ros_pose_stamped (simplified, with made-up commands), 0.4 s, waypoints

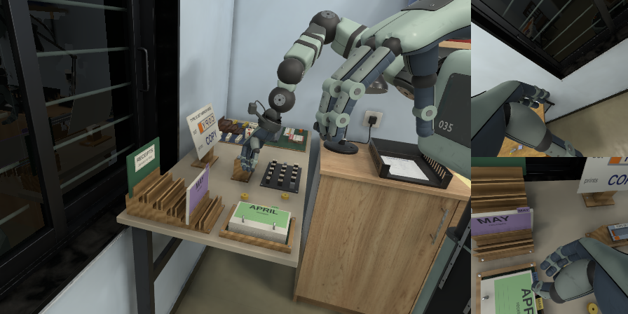R 483 -249 965, 18 58 -80, 33 -80 -51, 18, tips 12 24 105, 17 55 105, 3 55 105, -11 55 102. L 492 241 1245, 0 0 -100, -100 0 0, 81, tips 13 10 103, 18 -89 104, 3 -89 105, -11 -90 102. Base. Camera 661 472 1315, -17 -90 -40, -99 15 8
right_pose: {position: {x: 0.4832, y: -0.2494, z: 0.9648}, orientation: {x: -0.938, y: -0.131, z: -0.137, w: 0.289}}
right_gripper: {position: 0.0178}
right_thumb: {thumb_x: 0.0120, thumb_y: 0.0243, thumb_z: 0.1048}
right_index: {index_x: 0.0175, index_y: 0.0546, index_z: 0.1051}
right_middle: {middle_x: 0.0032, middle_y: 0.0548, middle_z: 0.1053}
right_ring: {ring_x: -0.0105, ring_y: 0.0551, ring_z: 0.1021}
left_pose: {position: {x: 0.4921, y: 0.2410, z: 1.2450}, orientation: {x: 0.707, y: -0.707, z: -0.001, w: 0.000}}
left_gripper: {position: 0.0806}
left_thumb: {thumb_x: 0.0126, thumb_y: 0.0103, thumb_z: 0.1033}
left_index: {index_x: 0.0177, index_y: -0.0890, index_z: 0.1043}
left_middle: {middle_x: 0.0034, middle_y: -0.0895, middle_z: 0.1053}
left_ring: {ring_x: -0.0106, ring_y: -0.0901, ring_z: 0.1021}
base: {forward: 0.0000, left: 0.0000, turn_left: 0.000}

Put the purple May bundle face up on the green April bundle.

right_pose: {position: {x: 0.5327, y: -0.2466, z: 0.9893}, orientation: {x: -0.936, y: -0.298, z: -0.117, w: 0.144}}
right_gripper: {position: 0.0171}
right_thumb: {thumb_x: 0.0121, thumb_y: 0.0243, thumb_z: 0.1048}
right_index: {index_x: 0.0172, index_y: 0.0548, index_z: 0.1050}
right_middle: {middle_x: 0.0032, middle_y: 0.0549, middle_z: 0.1053}
right_ring: {ring_x: -0.0110, ring_y: 0.0547, ring_z: 0.1021}
left_pose: {position: {x: 0.4925, y: 0.2413, z: 1.2448}, orientation: {x: 0.707, y: -0.707, z: 0.000, w: 0.000}}
base: {forward: -0.0001, left: 0.0000, turn_left: 0.000}
